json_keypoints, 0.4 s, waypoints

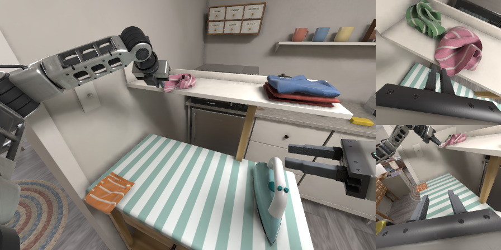R 423 -70 1163, 20 93 -30, 98 -21 -2, 48. L 574 380 1226, 70 24 -67, 32 -95 -1, 11. Base. Head 26 32. Camera 121 39 1380, 77 37 -52, 44 -90 0
{"right": {"points": [399.4, -181.6, 1199.2, 390.1, -62.4, 1163.8, 456.2, -76.8, 1162.4]}, "left": {"points": [490.1, 350.9, 1307.3, 578.9, 364.9, 1226.3, 569.0, 394.3, 1226.5]}, "base": [0.0, 0.0, 0.000], "head": [0.450, 0.551]}

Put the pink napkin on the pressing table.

{"right": {"points": [399.8, -179.9, 1199.1, 390.6, -60.7, 1163.7, 456.7, -75.2, 1162.3]}, "left": {"points": [512.6, 315.5, 1306.7, 602.9, 323.0, 1226.5, 595.1, 353.0, 1226.5]}, "base": [0.0, 0.0, 0.072], "head": [0.449, 0.552]}
